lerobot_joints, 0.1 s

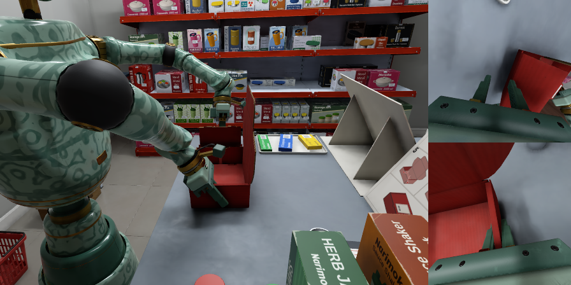R joints 98 23 -127 107 -160 69 -91, 514 -108 875, 56 2 -83, 3 -100 0, 9. L joints 89 49 -103 88 130 -65 50, 506 202 916, -1 -48 -88, 7 -87 48, 38. Torso joints 348. Base. Camera 533 -674 1301, -6 91 -41, 100 5 -3
{"right_j1.pos": 98.2, "right_j2.pos": 22.8, "right_j3.pos": -127.4, "right_j4.pos": 106.9, "right_j5.pos": -159.6, "right_j6.pos": 68.8, "right_j7.pos": -90.9, "right_grip.pos": 8, "left_j1.pos": 88.8, "left_j2.pos": 48.9, "left_j3.pos": -102.5, "left_j4.pos": 88.3, "left_j5.pos": 130.0, "left_j6.pos": -65.2, "left_j7.pos": 50.4, "left_grip.pos": 35, "t1.pos": 347.9, "forward.pos": 0.0, "left.pos": 0.0, "turn_left.pos": 0.0}

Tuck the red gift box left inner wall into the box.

{"right_j1.pos": 97.4, "right_j2.pos": 22.8, "right_j3.pos": -127.9, "right_j4.pos": 106.7, "right_j5.pos": -162.4, "right_j6.pos": 68.9, "right_j7.pos": -89.7, "right_grip.pos": 0, "left_j1.pos": 89.7, "left_j2.pos": 46.4, "left_j3.pos": -101.4, "left_j4.pos": 90.4, "left_j5.pos": 128.4, "left_j6.pos": -64.6, "left_j7.pos": 50.8, "left_grip.pos": 38, "t1.pos": 347.6, "forward.pos": 0.0, "left.pos": 0.0, "turn_left.pos": 0.0}
